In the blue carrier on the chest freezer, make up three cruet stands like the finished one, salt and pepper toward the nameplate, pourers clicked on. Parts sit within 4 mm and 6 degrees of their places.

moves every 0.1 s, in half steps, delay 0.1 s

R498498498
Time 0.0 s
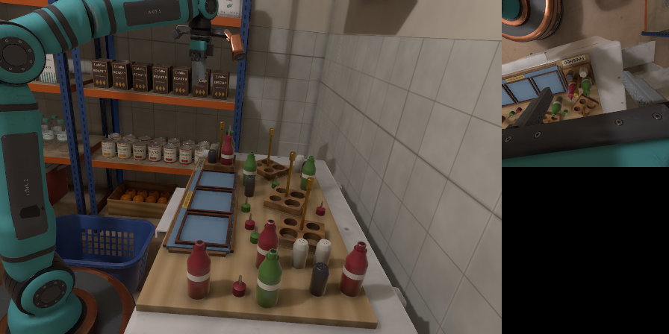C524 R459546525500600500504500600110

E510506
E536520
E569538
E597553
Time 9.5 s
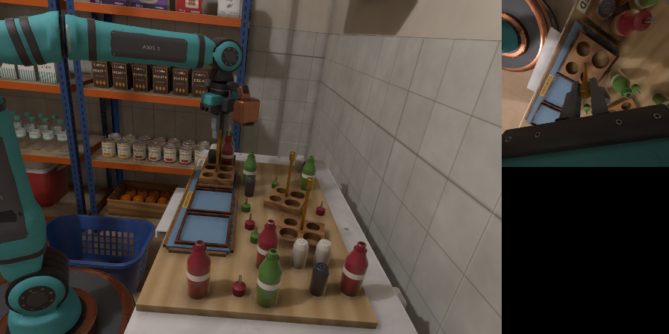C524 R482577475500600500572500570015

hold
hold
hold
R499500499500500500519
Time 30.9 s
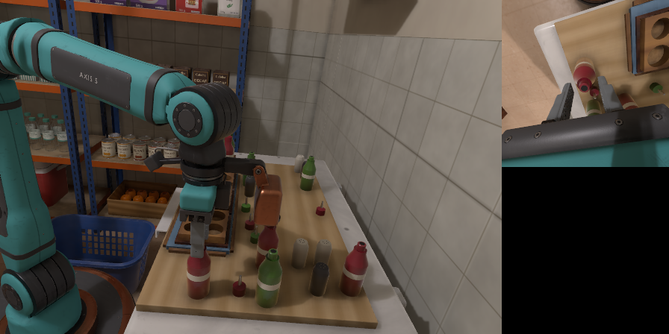C524 R485589363500600500504500600040

R498498500500500498469
hold
hold
hold
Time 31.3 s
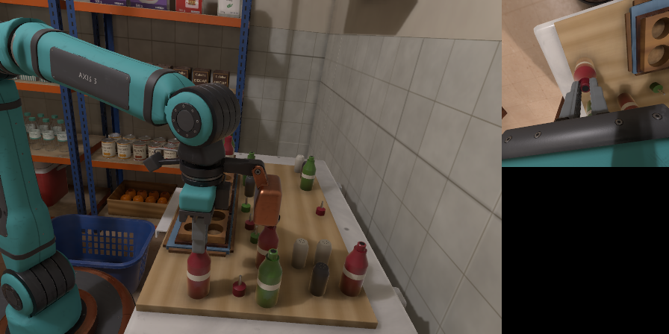C524 R484589362500600500504500600015

hold
R498498502500500500493
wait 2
R498484506
R499468518500504500500
R502440548500510500500
R504424582498516500500
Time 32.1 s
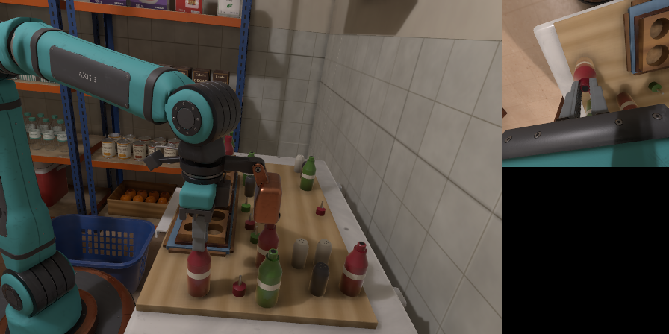C524 R485588363500600500505500600015

R508428618500522500500
R508446642500526500500
R510472650500528500500
R510490640500528500500
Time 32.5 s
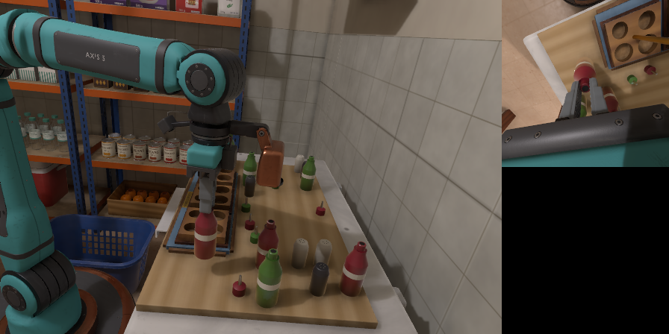C524 R486577379500600500516500599015

R505506609502522500500
R503514573502514500500
R500514539502508499500
hold
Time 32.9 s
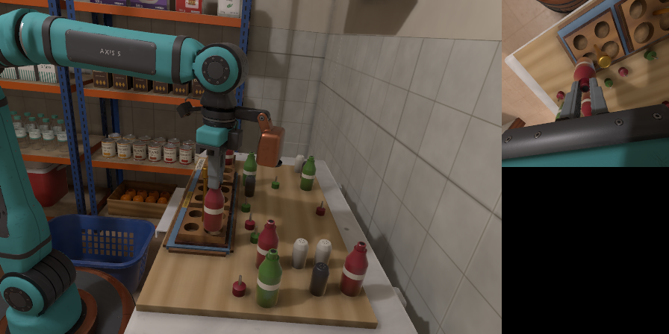C524 R487577398500600499528500596015

hold
hold
hold
R498500501
R498504501
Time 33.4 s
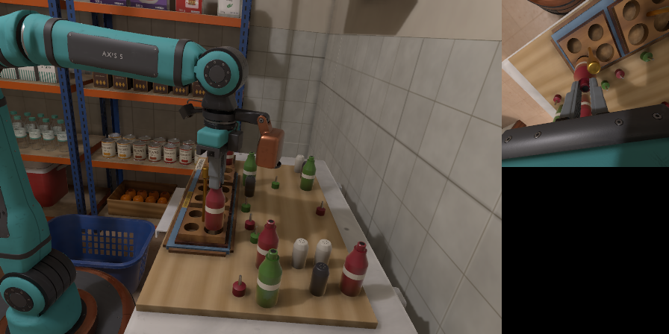C524 R488578400500600500530500595015

R499508503
R498510501
R498512501
R498512501
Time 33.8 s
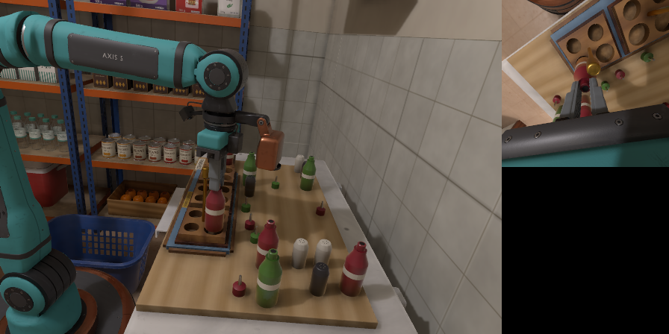C524 R488579401500600500530500595015

R498512501
R498512501
R498512501
R498512501
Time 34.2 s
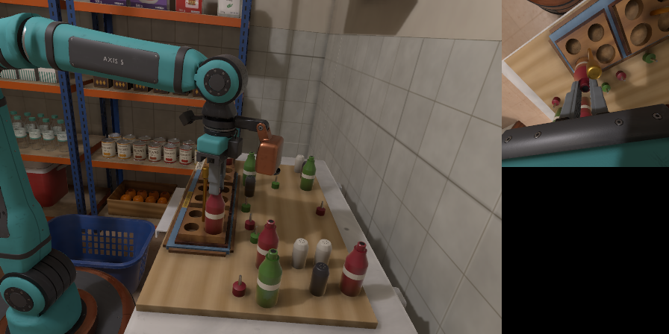C524 R488582401500600500530500595015

R498512501
R498512501
R498508501
R498504501
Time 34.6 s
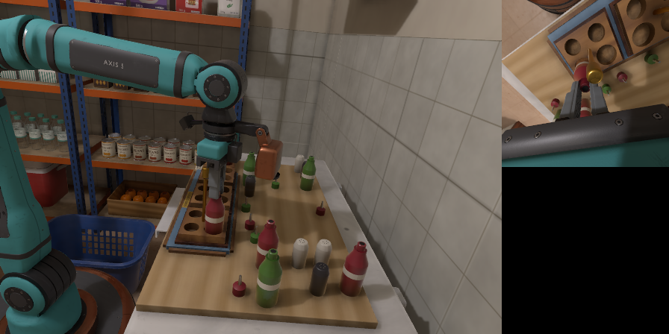C524 R488585401500600500530500595015

hold
hold
R498498501
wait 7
R498498501500500500515
hold
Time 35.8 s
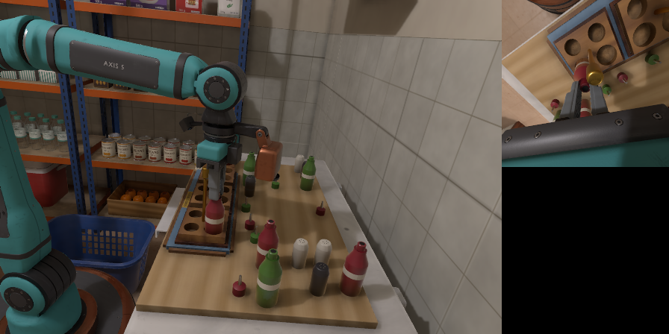C524 R488585401500600500530500595015

hold
hold
R499496498
R505488496
R515480489
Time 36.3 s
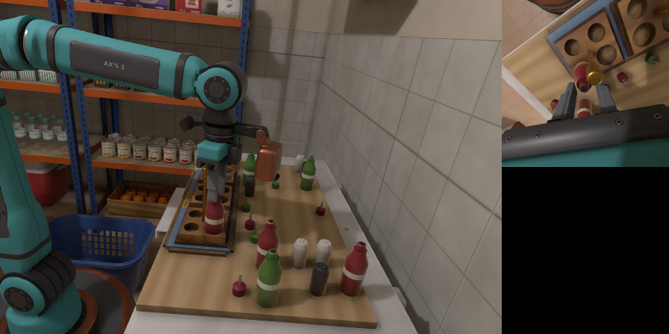C524 R488585401500600500530500595030

R540474475
R567476458500500500510
R595482443
R609492434
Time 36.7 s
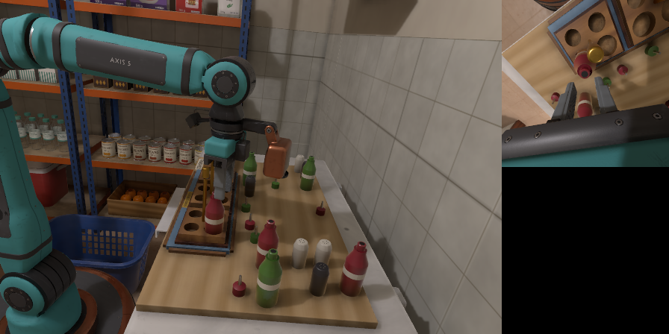C524 R493582397500600500530500595039

R609498432
R596504440
R570510455
R545514471
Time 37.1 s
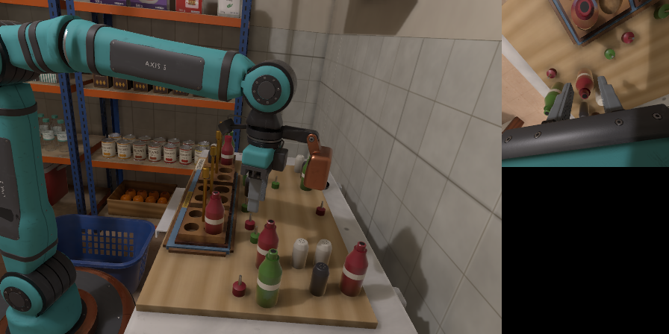C524 R511581387500600500530500595040

hold
R507504496
hold
hold
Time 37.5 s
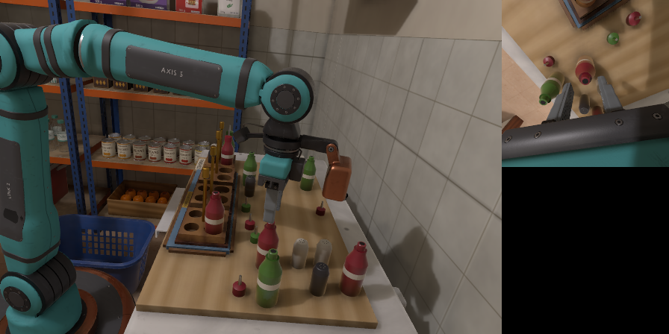C524 R517583383500600500530500595040

R500508500
R501516502
R501524502
R500526500
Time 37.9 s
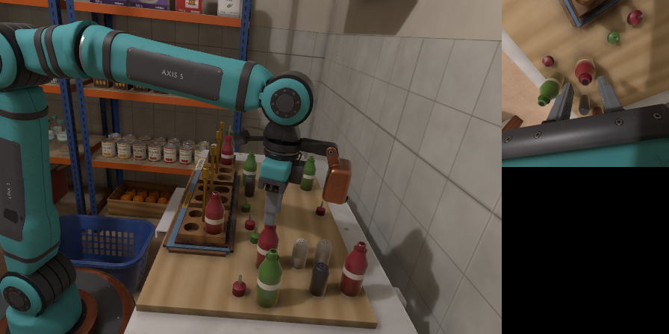C524 R517585383500600500530500595040

R498524501
R498518501
R498510501
hold
